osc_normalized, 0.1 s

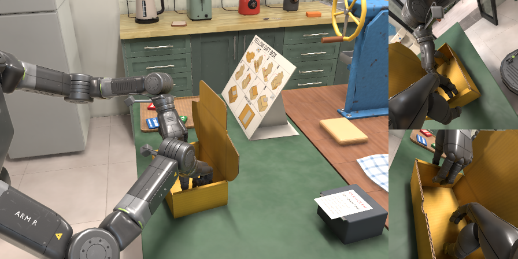R 515 2 17, 0 1 -100, 66 76 0, 48, tips 14 13 124, 24 75 125, 6 77 125, -10 40 65, -21 39 58. L 482 151 59, 3 10 -99, -14 99 9, 26, tips 15 -26 124, 24 -67 125, 6 -67 125, -10 -40 64, -21 -39 57. Base. Camera 331 -809 688, 20 85 -49, 97 -25 -3

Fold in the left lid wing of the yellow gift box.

[0.000, 0.000, 0.000, 0.000, 0.000, 0.000, 0.05, 0.000, 0.000, 0.000, 0.000, 0.000, 0.000, 0.000, 0.000, 0.000, 0.000, 0.000, 0.000, 0.000, 0.000, 0.000, 0.016, 0.056, 0.108, -0.023, -0.007, 0.048, 0.61, 0.000, -0.019, 0.000, -0.001, 0.020, -0.001, 0.000, 0.020, -0.001, 0.000, 0.000, 0.000, -0.001, 0.000, 0.009, 0.000, 0.000, 0.000]
